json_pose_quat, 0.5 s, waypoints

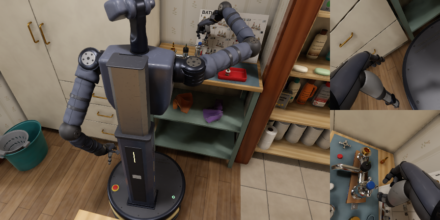R 584 -258 1040, 0 0 -100, 49 87 0, 14, tips 15 27 124, 15 67 125, 6 44 74, -10 40 66, -21 39 59. L 68 242 409, 0 0 -100, -100 0 0, 96, tips 15 12 123, 21 -106 124, 4 -106 125, -13 -107 122, -28 -104 102. Base. Camera -770 -228 1673, 72 10 -68, 16 -99 1
{"right": {"position": [0.584, -0.258, 1.040], "rotation": [0.002, -0.251, -0.968, -0.001], "gripper": 0.014, "thumb": [0.015, 0.027, 0.124], "index": [0.015, 0.067, 0.125], "middle": [0.006, 0.044, 0.074], "ring": [-0.010, 0.040, 0.066], "little": [-0.021, 0.039, 0.059]}, "left": {"position": [0.068, 0.242, 0.409], "rotation": [0.000, 0.707, -0.707, 0.000], "gripper": 0.096, "thumb": [0.015, 0.012, 0.123], "index": [0.021, -0.106, 0.124], "middle": [0.004, -0.106, 0.125], "ring": [-0.013, -0.107, 0.122], "little": [-0.028, -0.104, 0.102]}, "base": [0.000, 0.000, 0.000]}

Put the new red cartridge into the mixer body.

{"right": {"position": [0.696, -0.087, 1.024], "rotation": [0.001, -0.456, -0.890, 0.000], "gripper": 0.013, "thumb": [0.016, 0.027, 0.124], "little": [-0.021, 0.039, 0.058]}}
